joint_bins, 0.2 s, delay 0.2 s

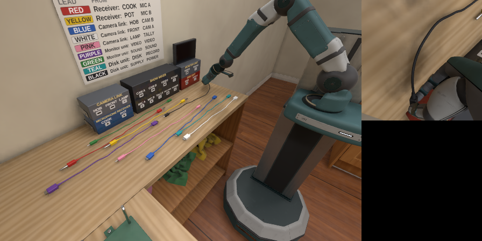R joints 95 41 106 -10 -102, -31 -621 46, -64 -57 -51, 75 -35 -55, 1, tips 15 35 124, 17 57 125, 6 45 63. Torso joints 650. Base. Camera 880 -37 540, -59 -53 -62, -67 75 0

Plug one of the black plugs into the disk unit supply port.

126 133 113 150 100 0 128 128 128 128 128 128 128 128 128 128 128 128 128
